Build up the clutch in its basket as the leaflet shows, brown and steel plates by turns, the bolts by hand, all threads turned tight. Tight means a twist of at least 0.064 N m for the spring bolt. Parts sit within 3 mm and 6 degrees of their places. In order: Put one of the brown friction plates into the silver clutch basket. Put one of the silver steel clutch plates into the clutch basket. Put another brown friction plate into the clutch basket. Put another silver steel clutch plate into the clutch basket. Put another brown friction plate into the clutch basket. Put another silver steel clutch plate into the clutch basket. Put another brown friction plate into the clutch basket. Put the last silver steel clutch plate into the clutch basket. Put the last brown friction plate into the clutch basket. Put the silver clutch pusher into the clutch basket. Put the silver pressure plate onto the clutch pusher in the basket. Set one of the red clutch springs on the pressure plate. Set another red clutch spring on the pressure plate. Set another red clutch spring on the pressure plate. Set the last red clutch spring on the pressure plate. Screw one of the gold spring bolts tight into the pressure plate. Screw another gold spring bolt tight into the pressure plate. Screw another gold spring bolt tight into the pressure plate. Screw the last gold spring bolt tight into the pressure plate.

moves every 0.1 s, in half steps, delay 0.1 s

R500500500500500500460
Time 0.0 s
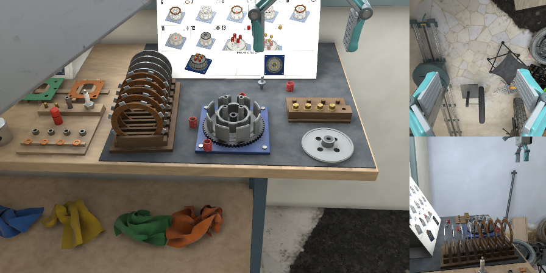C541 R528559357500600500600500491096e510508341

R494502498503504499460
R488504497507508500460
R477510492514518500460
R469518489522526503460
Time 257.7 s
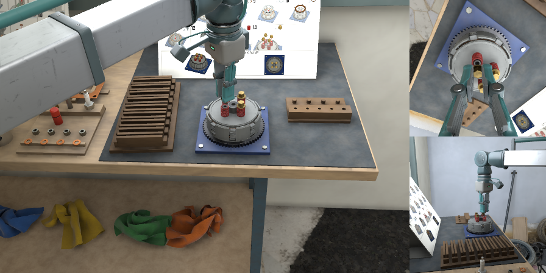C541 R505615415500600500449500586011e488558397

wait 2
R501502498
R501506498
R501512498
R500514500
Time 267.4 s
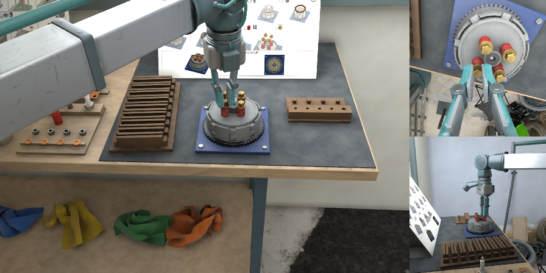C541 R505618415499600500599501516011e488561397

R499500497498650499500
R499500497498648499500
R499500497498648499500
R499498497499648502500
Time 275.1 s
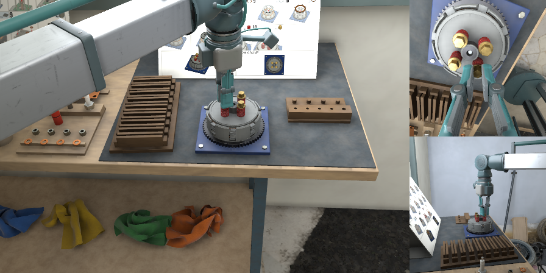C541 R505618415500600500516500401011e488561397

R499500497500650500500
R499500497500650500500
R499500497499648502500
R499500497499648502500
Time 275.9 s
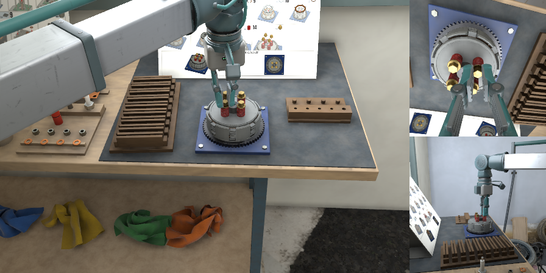C541 R505618415500600500400500494011e488561397

R501500498500564500509
hold
R500500500
R499500502498496499500
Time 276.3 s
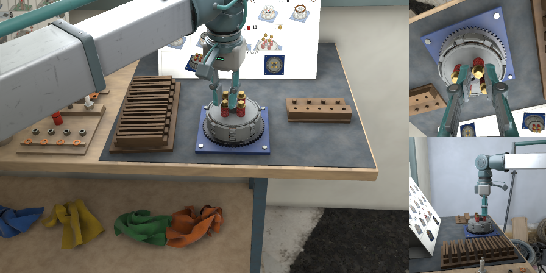C541 R505618415500600500408499538020e488561397

R499500502500454500500
R500500500500408500500
R500500500500372500500
R500500500500358500500
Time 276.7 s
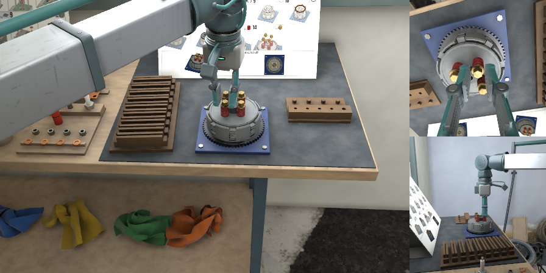C541 R505618415500600500402500520020e488561397

R500500500500354500500
R500500500500354500500
R500500500500354500500
R500500500500354500500
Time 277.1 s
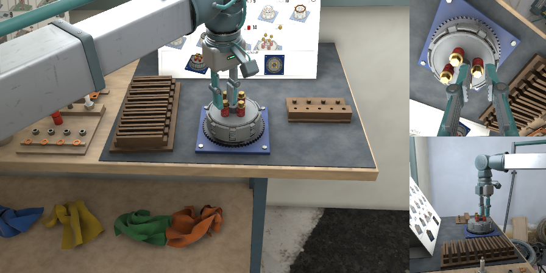C541 R505618415500600500418500442020e487561397

R500500500499354502500
R500500500499352502500
R500500500500352500500
R500500500502352501500
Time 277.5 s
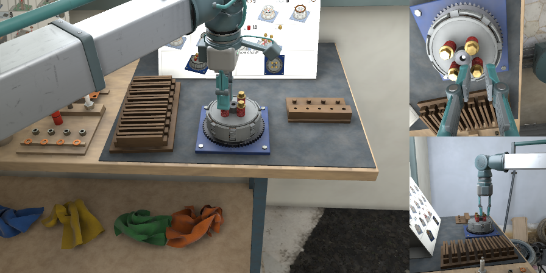C541 R505618415500600499488499401020e488561397

R500500500502354501500
R500500500500354500500
R500500500500354500500
R500500500500352500500
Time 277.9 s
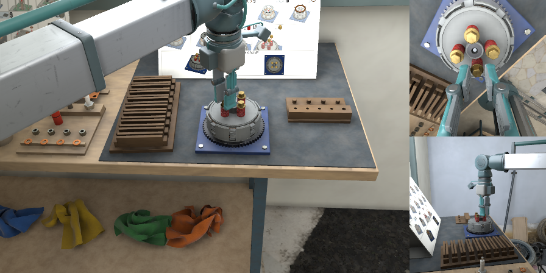C541 R505618415500600500565500424020e488561397

R500500500500352500500
R500500500500352500500
R500500500500354500500
R500500500500354500500
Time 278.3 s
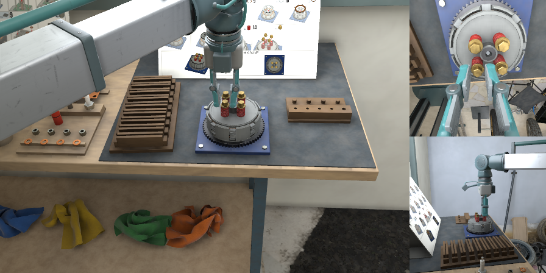C541 R505618415500600500600500498020e488561397

R500500500500354500500
R500500500502352501500
R500500500502352501500
R500500500500356500500
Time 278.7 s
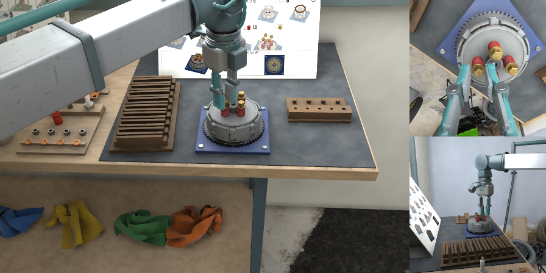C541 R505618415500600500569500573020e487561397

R500500500500376500500
R500500500500400500500
R500500500500438500500
hold
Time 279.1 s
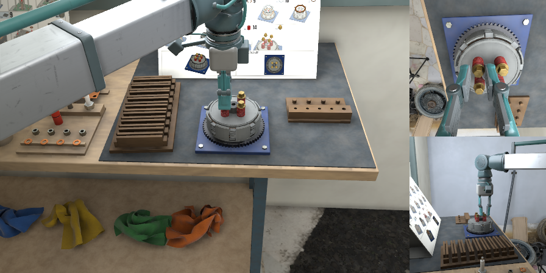C541 R505618415500600500502500600020e488561397

R500500500500490500500
R500500500500498500480
hold
hold
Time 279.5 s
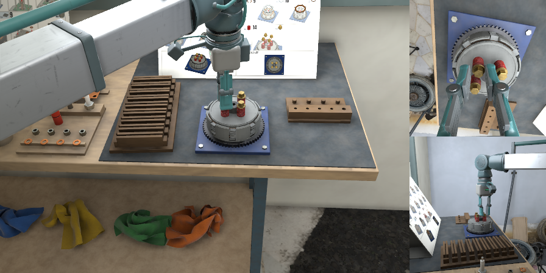C541 R505618415500600500488500599020e488561397

hold
hold
hold
hold
